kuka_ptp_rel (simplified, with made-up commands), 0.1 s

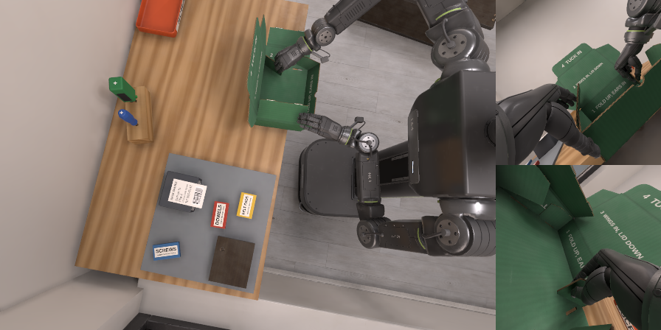R joints 37 79 -78 106 108 4 -53, 459 -318 857, 39 6 -92, 69 64 33, 0, tips 7 28 104, 15 35 102, 5 39 51, -9 37 47, -18 35 43. L joints 10 11 -80 110 -66 -66 76, 351 -118 900, 69 -23 -69, -65 22 -72, 81, tips 13 7 104, 16 -88 104, 3 -85 105, -10 -86 102, -23 -84 88. Torso joints 770. Base. Camera 564 171 1865, -1 -13 -99, -100 -6 2

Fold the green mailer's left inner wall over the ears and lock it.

R: PTP_REL {A1 0.21, A2 0.01, A3 -0.23, A4 0.02, A5 0.21, A6 0.04, A7 -0.18}
L: PTP_REL {A1 1.37, A2 -0.38, A3 1.62, A4 0.25, A5 5.81, A6 0.53, A7 -3.20}
L: GRIP(80.0)
